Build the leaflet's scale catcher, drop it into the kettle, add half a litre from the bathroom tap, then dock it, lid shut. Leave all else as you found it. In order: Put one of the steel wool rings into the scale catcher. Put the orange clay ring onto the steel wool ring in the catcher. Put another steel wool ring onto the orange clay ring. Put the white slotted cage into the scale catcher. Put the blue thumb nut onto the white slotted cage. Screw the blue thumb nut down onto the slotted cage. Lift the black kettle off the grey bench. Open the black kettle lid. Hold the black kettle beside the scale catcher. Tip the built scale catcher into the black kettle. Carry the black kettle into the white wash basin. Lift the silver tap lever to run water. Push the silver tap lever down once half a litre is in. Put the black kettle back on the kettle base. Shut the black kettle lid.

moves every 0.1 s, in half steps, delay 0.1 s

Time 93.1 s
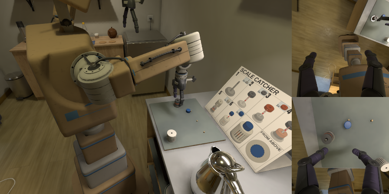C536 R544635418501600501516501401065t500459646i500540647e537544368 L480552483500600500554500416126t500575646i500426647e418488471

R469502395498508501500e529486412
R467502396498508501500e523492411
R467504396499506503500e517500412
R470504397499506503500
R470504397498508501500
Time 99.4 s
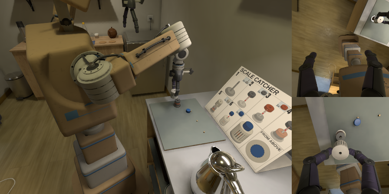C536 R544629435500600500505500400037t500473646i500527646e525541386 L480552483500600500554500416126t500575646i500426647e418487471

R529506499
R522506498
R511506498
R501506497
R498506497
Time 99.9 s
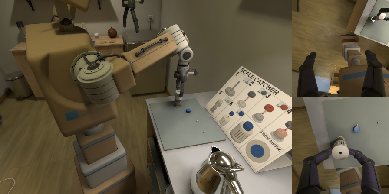C536 R549631435500600500506500400037t500473646i500527646e523544388 L480552483500600500554500416126t500575646i500426647e418487471

R495508496
R496510498
R498518497
R498530497
R498542497
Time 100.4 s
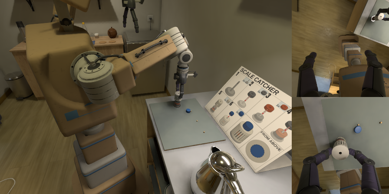C536 R549635435500600500506500400037t500473646i500527646e523547389 L480552483500600500554500416126t500575646i500426647e418487471

R498546497
R496538498
R496524498
R498510497
hold
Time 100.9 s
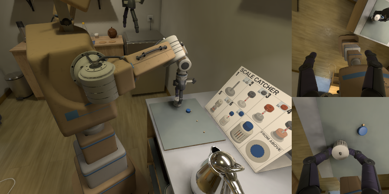C536 R549645435500600500506500400037t500473646i500527646e522554390 L480552483500600500554500416126t500575646i500426647e418487471

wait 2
Rt500509498i500487497
Rt500499500i500499500
Rt500498500i500502500
Rt500496500i500504500
Rt500494500i500506500
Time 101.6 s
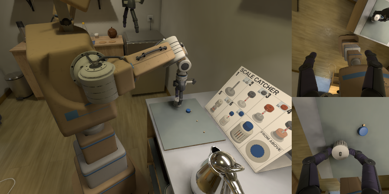C536 R549645435500600500506500400043t500470646i500529647e522554390 L480552483500600500554500416126t500575646i500426647e418487471

Rt500494500i500506500
Rt500497500i500504500
Rt500499500
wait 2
R497478495
R500444493500502500500
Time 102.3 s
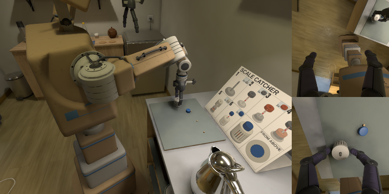C536 R549645435500600500506500400053t500465646i500535647e523553390 L480552483500600500554500416126t500575646i500426647e418487471

R514440477500510500500
R537474452500524500500
R555512432500532500500
R563526427500536500500
R550522439500530500500
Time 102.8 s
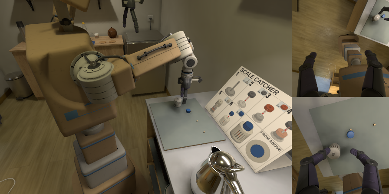C536 R558639426500600500489500401053t500465646i500535647e530549380 L480552483500600500554500416126t500575646i500426647e418487471

R523510468
hold
hold
R496498498
R496510498t500505500i500495500
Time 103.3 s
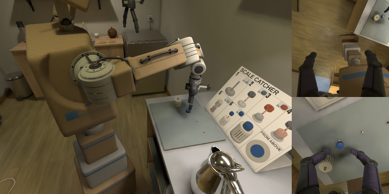C536 R563641420500600500479500402053t500465646i500535647e532551378 L480552483500600500554500416126t500575646i500426647e418487471

R497530499
R497542499t500505500i500495500
R497540499t500505500i500495500
R496526498t500505500i500495500
R496514498t500505500i500495500
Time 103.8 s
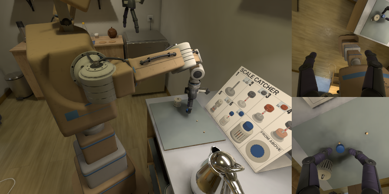C536 R563650420500600500479500402040t500472646i500529647e530557380 L480552483500600500554500416126t500575646i500426647e418487471

R496504498t500505500i500495500
Rt500505500i500495500
Rt500505500i500495500
Rt500505500i500495500
Rt500505500i500495500
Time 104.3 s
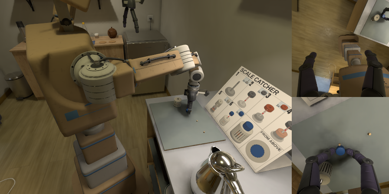C536 R563651420500600500479500402025t500480646i500521647e530558380 L480552483500600500554500416126t500575646i500426647e418487471

Rt500502500i500495500
Rt500505498i500491497
Rt500511496i500482493
Rt500516493i500476489
hold
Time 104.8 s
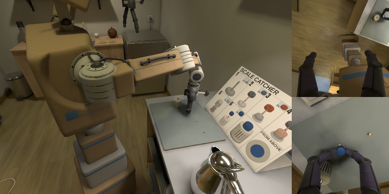C536 R563651420500600500479500402019t500482646i500518646e530558380 L480552483500600500554500416126t500575646i500426647e418487471

R496482498t500517493i500477490
R495458499
R487436506
R473426517
R456432531
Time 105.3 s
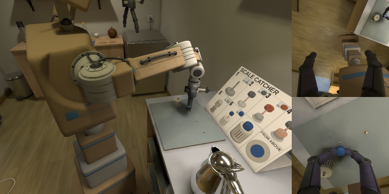C536 R562642422501600500479501402018t500483646i500518646e531550379 L480552483500600500554500416126t500575646i500426647e418487471

R444454543
R435474551
R431488556
R443494544498498501500
R467498522
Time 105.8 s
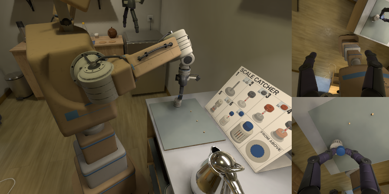C536 R548634434500600500479500402018t500483646i500518646e524546388 L480552483500600500554500416126t500575646i500426647e418487471

hold
hold
hold
hold
R512502493
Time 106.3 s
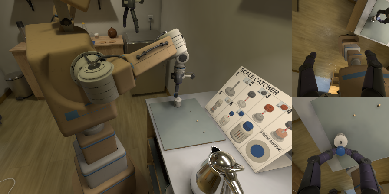C536 R546634436500600499480499402018t500483646i500518646e523547389 L480552483500600500554500416126t500575646i500426647e418487471

R523508491503500501500
R519510493
R508508493
R498506497
R496506498
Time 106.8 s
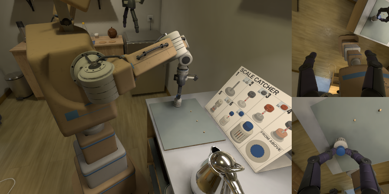C536 R549636435500600500480500402018t500483646i500518646e523549389 L480552483500600500554500416126t500575646i500426647e418487471

R496508498
R498508497
hold
hold
hold
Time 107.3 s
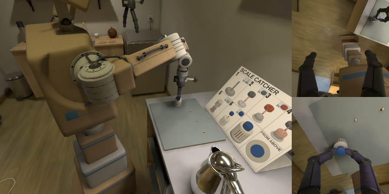C536 R550639435500600501480500402018t500483646i500518646e523550389 L480552483500600500554500416126t500575646i500426647e418487471

hold
R495496496
hold
hold
Rt500514495i500480492
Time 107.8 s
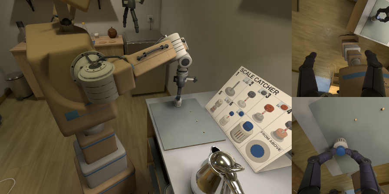C536 R549639435500600501480500402018t500483646i500518646e523550389 L480552483500600500554500416126t500575646i500426647e418487471

Rt500506498i500491497
Rt500499500i500501500
Rt500497500i500503500
Rt500496500i500504500
Rt500485500i500514500
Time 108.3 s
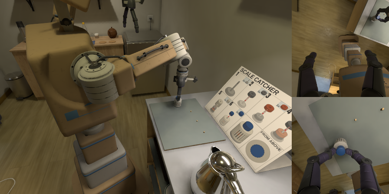C536 R549638435500600501480500402024t500480646i500521647e523550389 L480552483500600500554500416126t500575646i500426647e418487471

Rt500481500i500519500
Ri500515500
hold
hold
hold
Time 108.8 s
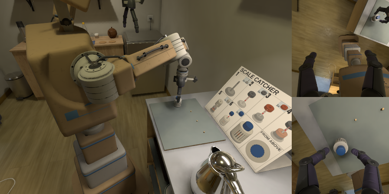C536 R549638435500600501480500402061t500461646i500539647e523550389 L480552483500600500554500416126t500575646i500426647e418487471

R497482495
R496460493
R492434484
R486422469
R488438472
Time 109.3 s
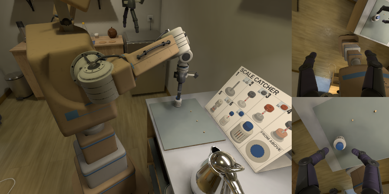C536 R548627433500600501480501402062t500461646i500539647e526542384 L480552483500600500554500416126t500575646i500426647e418487471

R492472484
hold
hold
hold
B500501495
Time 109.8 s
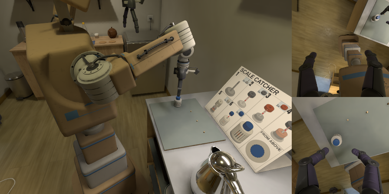C536 R548624431500600501480501402062t500461646i500539647e527539382 L480552483500600500554500416126t500575646i500426647e418487471

B501503484
B502505470
B502507456
B503508444
B504510434
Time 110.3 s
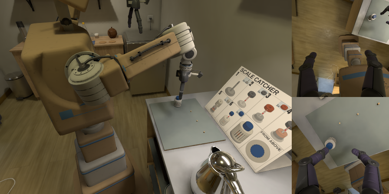C536 R550624419500600501468500405062t500461646i500539647e524539373 L489552479500600500544500410126t500575646i500426647e427487475

B504511428
B504512423
R496496498 B504512420
B504512421
B504511424
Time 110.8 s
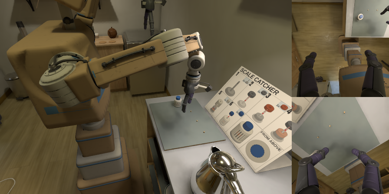C536 R552624392500600501444501417062t500461646i500539647e514539354 L509552465500600500518500402126t500575646i500426647e448487478

B504510432
B503509440
B502507452
B502505464
B501503479
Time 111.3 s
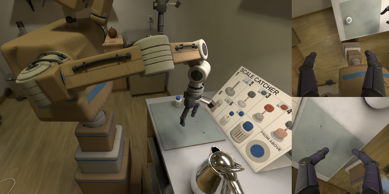C536 R548624372500600501429501430062t500461646i500539647e504539342 L520552453500600500498500400126t500575646i500426647e463487477

hold
hold
hold
hold
R494494494501542497500t500497500i500503500e499496491 Lt500497500i500504500
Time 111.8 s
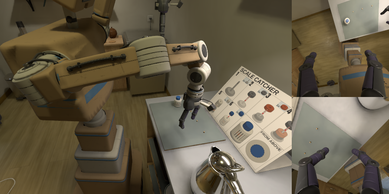C536 R547624370500600501428501431062t500461646i500539647e503539341 L521552452500600500497500400126t500575646i500426647e464487477

R491488489500584493500e498488473 Lt500488500i500512500
R487486487503600486500t500497500e497488453 Lt500488500i500512500
R487486487505596478500e495486445 Lt500490500i500511500
R487488487511588468500e491488435 Lt500493500i500511500
R486486488515580463500 L498502501500494500500t500495500i500511500
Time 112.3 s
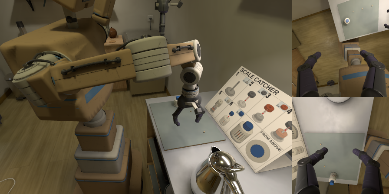C536 R546621367517599499401517501068t500457646i500542647e501535329 L521552452500600500497500400101t500560646i500442647e464487477

R486488488523576460500 L505518504500462500500t500495500i500511500e534516510
R488488488530574461500 L511536507500426500500t500494500i500511500e555526525
R488490488540570462500 L515548510500406500500t500493500i500511500
R488490488545568463500 L514550512500400500500t500492500i500511500
R487488487555564467500 L513548511502402499500t500492500i500512500e543530525
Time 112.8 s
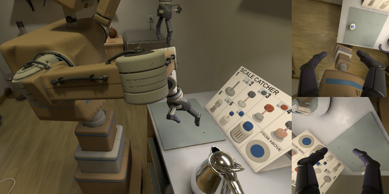C536 R544619364550586505433535565068t500457646i500542647e498538313 L524561453500600500554500416074t500550646i500459647e474493484

R486488488560560468500 L513550511502400499500t500492500i500510500e540530520
R487488487567554471500 L515550510500400500500t500492500i500505500e536530518
R488490488570548476500 L515548510500402500500t500492500i500503500e534528517
R488492488577542481500 L515548510500402500500t500493500e531526512
R486492492581536484500 L515548510502402499500t500493499i500513497e531530512
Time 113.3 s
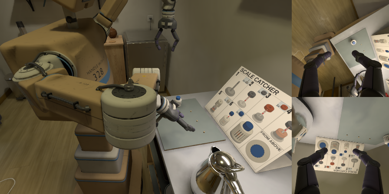C536 R542616362573565521477494597068t500457646i500542647e490551295 L529575456499600500599501488053t500537646i500468647e483500489

R487490489580528489500e375638386 L513546506502406499500i500501500e534534510
R487486487579524492500e365636411 L514544503500408500500t500493499i500508498e533534508
R491484485581520495500 L514546501499406498500t500498500i500495501e529530501
R490484492587516501500 L516548500499404498500e529532499
R488500523594516516500 L520550498500402500500
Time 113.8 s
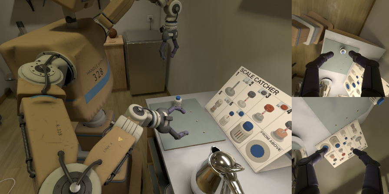C536 R539614360582541541498431573068t500457646i500542647e464576276 L533587456500600500575500566042t500531646i500472646e490508491

R486520558597518533500 L519546493500402500500
R488536580597520544500 L519546489500402500500e527532483
R487542587598520553500 L519546486501400497500
R488542584592518556500 L516542481501402497500
R488542584590516560500 L516540476499402498500e528540476
